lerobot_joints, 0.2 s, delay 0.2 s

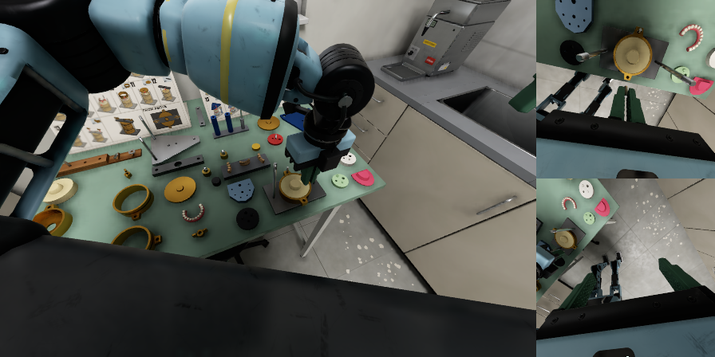R joints 10 136 35 105 137 -91 35, 395 -308 1233, 0 0 -100, 0 -100 0, 110. L joints 134 5 -104 96 -70 77 116, 416 -46 1018, 0 1 -100, 50 -87 -1, 6. Torso joints 438. Base. Head 8 54. Camera 169 10 1341, 58 8 -81, 14 -99 0
{"right_j1.pos": 10.4, "right_j2.pos": 136.2, "right_j3.pos": 35.0, "right_j4.pos": 105.1, "right_j5.pos": 137.3, "right_j6.pos": -90.9, "right_j7.pos": 35.5, "right_grip.pos": 100, "left_j1.pos": 133.8, "left_j2.pos": 4.9, "left_j3.pos": -103.7, "left_j4.pos": 95.9, "left_j5.pos": -69.9, "left_j6.pos": 77.4, "left_j7.pos": 116.0, "left_grip.pos": 5, "t1.pos": 438.5, "forward.pos": 0.0, "left.pos": 0.0, "turn_left.pos": 0.0, "pan.pos": 8.1, "tilt.pos": 53.9}

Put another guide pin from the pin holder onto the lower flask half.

{"right_j1.pos": 10.6, "right_j2.pos": 136.2, "right_j3.pos": 35.0, "right_j4.pos": 105.1, "right_j5.pos": 137.3, "right_j6.pos": -91.0, "right_j7.pos": 35.5, "right_grip.pos": 100, "left_j1.pos": 129.8, "left_j2.pos": 2.7, "left_j3.pos": -108.4, "left_j4.pos": 96.1, "left_j5.pos": -74.4, "left_j6.pos": 71.7, "left_j7.pos": 117.9, "left_grip.pos": 0, "t1.pos": 437.8, "forward.pos": -0.1, "left.pos": 0.0, "turn_left.pos": 0.0, "pan.pos": 7.9, "tilt.pos": 53.9}
